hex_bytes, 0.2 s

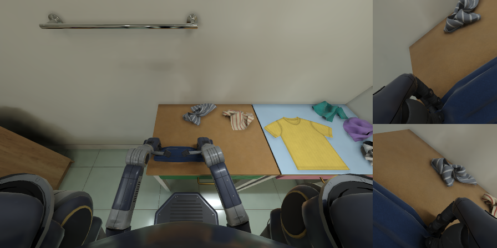R 74 651 284, -4 100 1, -1 -1 100, 0, tips 15 35 125, 24 49 125, 6 51 125, -10 43 56, -22 42 51. L -155 651 283, 4 100 2, 0 2 -100, 0, tips 15 -36 125, 24 -51 126, 6 -50 126, -10 -43 56, -22 -41 51. Base. Head 0 54. Camera 1447, 0 81 58, 100 0 0

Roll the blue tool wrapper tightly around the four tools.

8008057CC800800800FFF8008008008008008008008008008008008008008008008057FA7CF800800800FFF800800800800800800800800800800800800800800800800800800800800
